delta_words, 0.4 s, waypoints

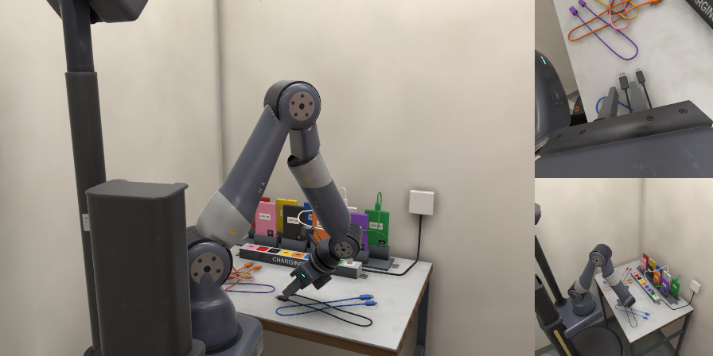R 54 554 1146, -53 74 40, 60 0 80, 24. Base. Camera 590, 0 22 97, 100 1 0

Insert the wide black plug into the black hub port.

R left 14 down 20 away 11 tipaway 0 B500500500
